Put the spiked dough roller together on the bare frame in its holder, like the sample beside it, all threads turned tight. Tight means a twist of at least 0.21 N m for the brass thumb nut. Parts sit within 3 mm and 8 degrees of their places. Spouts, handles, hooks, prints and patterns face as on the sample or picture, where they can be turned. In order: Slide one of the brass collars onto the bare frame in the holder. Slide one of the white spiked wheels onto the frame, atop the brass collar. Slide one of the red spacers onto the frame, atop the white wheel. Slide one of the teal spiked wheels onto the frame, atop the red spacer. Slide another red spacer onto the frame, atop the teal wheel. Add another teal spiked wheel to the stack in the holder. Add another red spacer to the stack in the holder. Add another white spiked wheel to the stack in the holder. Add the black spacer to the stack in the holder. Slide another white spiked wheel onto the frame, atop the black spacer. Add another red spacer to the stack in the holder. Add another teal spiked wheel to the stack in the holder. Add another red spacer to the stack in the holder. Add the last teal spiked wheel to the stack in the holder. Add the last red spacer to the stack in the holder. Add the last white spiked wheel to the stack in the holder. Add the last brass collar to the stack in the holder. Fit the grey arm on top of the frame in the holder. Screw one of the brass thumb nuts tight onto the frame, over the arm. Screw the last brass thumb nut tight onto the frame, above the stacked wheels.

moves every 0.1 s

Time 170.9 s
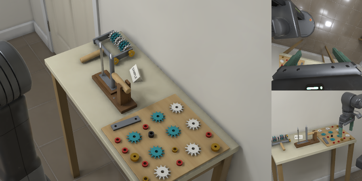C544 R391690453500600500419500559110e442612378

R501500500500500500460
R505502499500500500460
R511505498499499501460
R519510497498498502500
R528514496497497502460
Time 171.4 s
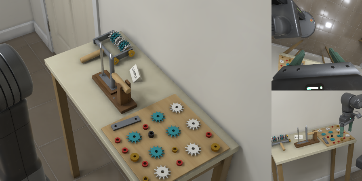C544 R397693452498600498418500557076e443612377

R536519494496496502460
R541522492495495503463
R544523492494494504500
R545522491494493504500
R546522491493492503500
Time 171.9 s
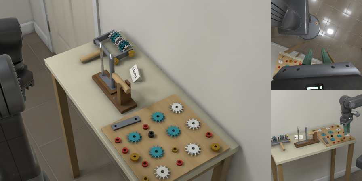C544 R419705448492599487412499548031e442612371

R546522490492492503500
R545522490491492504500
R546522490491491503500
R547522490490491503500
R547521490490491503500
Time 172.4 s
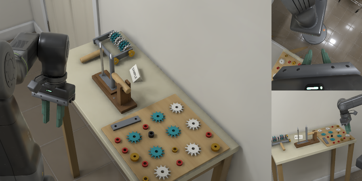C544 R444717443488594469406499533031e436611383

R547521491490491502500
R547521490490490502500
R547521491490490502500
R547522491490491501500
R547523491490491500500
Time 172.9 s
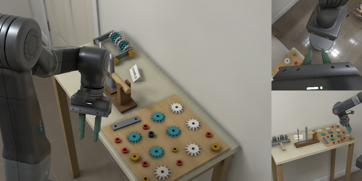C544 R470729438490586450402499517031e441614406

R546523491490491500500
R546524491490491500500
R545526492491491500500
R544527492492492499500
R543528492492493499500
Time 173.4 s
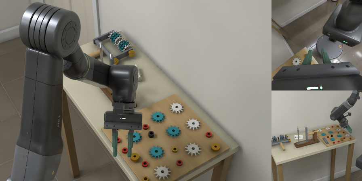C544 R494743433498576436400499503031e456623428

R540529493493493499500
R536528494495494499500
R528526496496496499500
R519523497497497499500
R511518498
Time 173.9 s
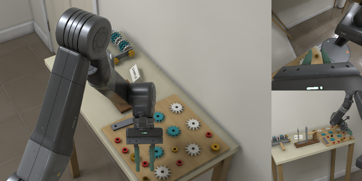C544 R509757431503570429400499495031e471635442

R505513499
R501507500
R500503500
hold
hold
R499500500
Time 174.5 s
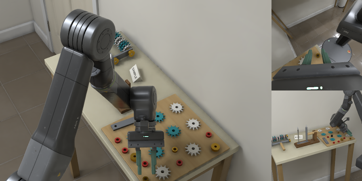C544 R510760431503571429400500495031e474638445

hold
hold
R499499499
hold
hold
R499500499
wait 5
R500499499
hold
hold
hold
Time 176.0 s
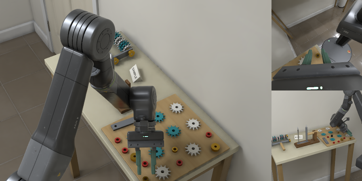C544 R510760431503571429400500495031e473638445

R499505499
R499511498
R499515498
R499515499
R499513499
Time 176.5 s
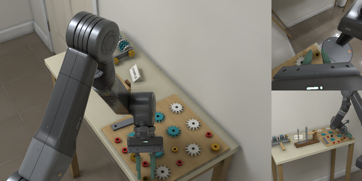C544 R510766430503570429400499495031e476642448

R499510500
R499506500
hold
R500499499
hold
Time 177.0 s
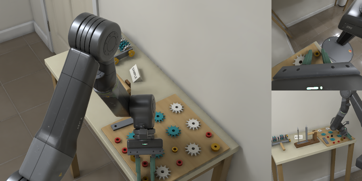C544 R510769430503571429400500495031e477644450

hold
hold
R499500499500500500468
hold
hold
R500499500
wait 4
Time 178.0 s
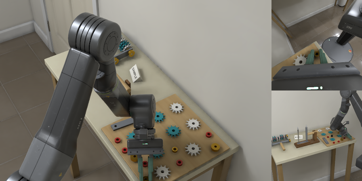C544 R510769430503571429400499495017e477644450

R499496500
R499489501
R497481507500499499500
R494476516500497499500
R490473527500494500500
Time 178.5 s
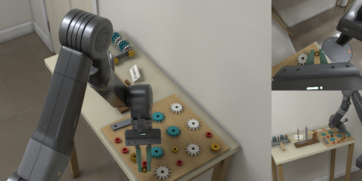C544 R508760436506571430400500491017e472639447

R487472536500491500500
R486472541500489500500
R486473542500487500500
R486474543500486501500
R486475544500485500500
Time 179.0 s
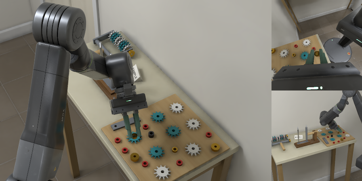C544 R500745459522571433405500468017e457634447

R486475544500485500500
R485476544500484500500
R486476544500483500500
R486477544500482500500
R486477544500482500500
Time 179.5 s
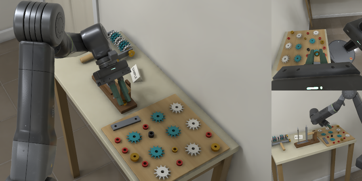C544 R492732484542571443420500440017e445633449

R486477545500482500500
R486478546500482500500
R485479546501482500500
R485478546501482500500
R485478546500483500500
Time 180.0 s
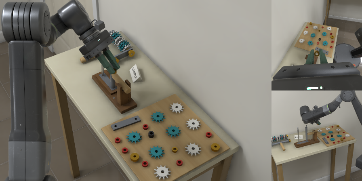C544 R483720510559571461445500417017e437636452

R485481547500484500500
R485483548501484500500
R484484548501485500500
R484488548500486500500
R484495546500488500500
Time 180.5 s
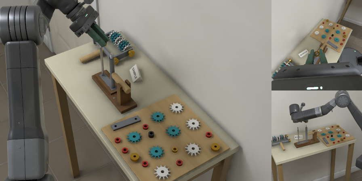C544 R474713537567571478470499405017e430644461

R486502542501490500500
R489509533501493500500
R493515522501495500500
R497516511
R499512503500499500500
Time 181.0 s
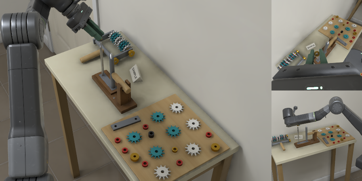C544 R469719551569571485479500402017e427655470

R500507499
R500504498
hold
hold
hold
hold
hold
R501499498
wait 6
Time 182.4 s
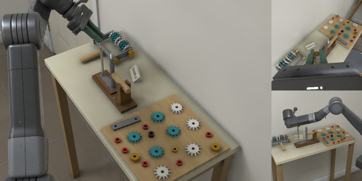C544 R469721551569571485479500402017e427656471

R501502499
R502505500
R502510500
R501513499
R500514498
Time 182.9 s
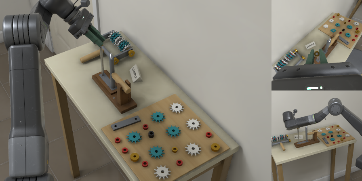C544 R470726551569571485479500402017e427657472

R500515498
R500521499
R500528499
R500536499
R500542498
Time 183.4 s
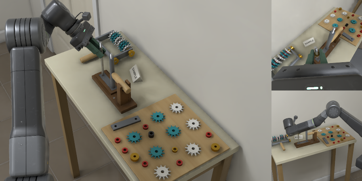C544 R470742551569571485479499402017e426662476

R500544498
R500541499
R500535499
R500529498
R500520498
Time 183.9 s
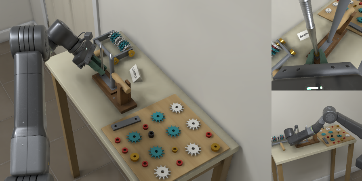C544 R470762551569571485479499402017e426672481

R501512498
R501505499
R500501499
hold
hold
R500498499500500500540
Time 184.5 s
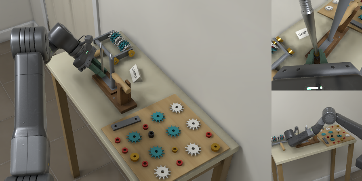C544 R470764551569571485479500402017e426674482

R500498499500500500540
R500499499501500500540
R500499498501500500540
R501499498500500500540
R501499499500500500540
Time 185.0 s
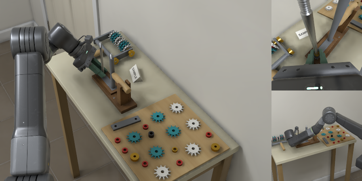C544 R470764551569571485479500402025e426674482

R500499499500500500540
R500499499500500500530
hold
hold
hold
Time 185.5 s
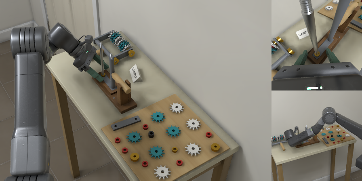C544 R470764551569571485479500402066e426674482

hold
R500497499
R498492499
R497484499
R496473498
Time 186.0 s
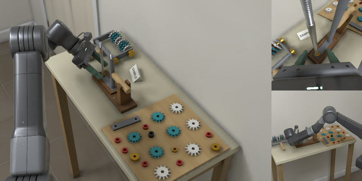C544 R469759551569571485479500402066e425673481

R497463497500501500500
R501455495500504500500
R506451492500506501500
R511450488500507501500
R515452484501508501500
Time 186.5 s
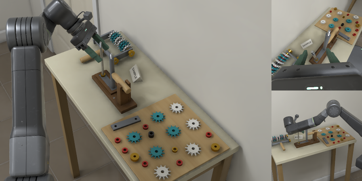C544 R472735547567572479470500404066e427661475

R519459479501509501500
R523468474500509501500
R528480470500509501500
R533490467501510501500
R538502467501511501500
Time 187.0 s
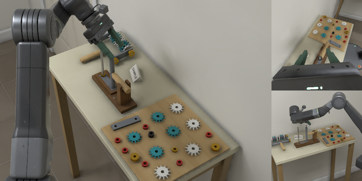C544 R487723533560574469454500411066e436649467

R540511469500511502500
R541517474500511502500
R541521477501511501500
R540524479501511501500
R540525480501510501500
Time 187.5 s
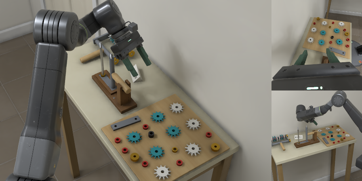C544 R509734520550576458436499423066e450651466

R540527482501510501500
R539528483501509501500
R539529484502509500500
R538529485502508500500
R534528486501506501500
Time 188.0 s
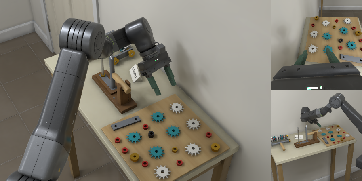C544 R531751512542577452424500435066e465660470

R530527488500505501500
R523524491500504500500
R516521494
R508515496501501500500
R503510498
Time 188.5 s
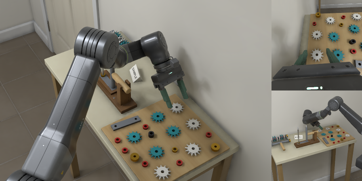C544 R540762509538578450421500439066e474669472

R500505499
hold
hold
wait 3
R499500500
hold
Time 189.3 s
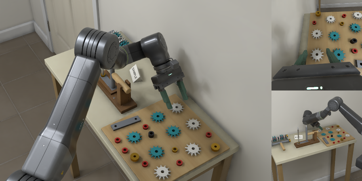C544 R540763509538578450421500439066e474670473

hold
hold
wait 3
R500505499
R501511499
R501513499
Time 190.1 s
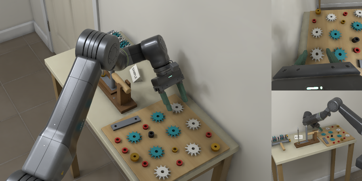C544 R540767509538578450421500439066e475672473

R500510499
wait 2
R500499499
hold
R500500499500500500460
R500500499500500500460
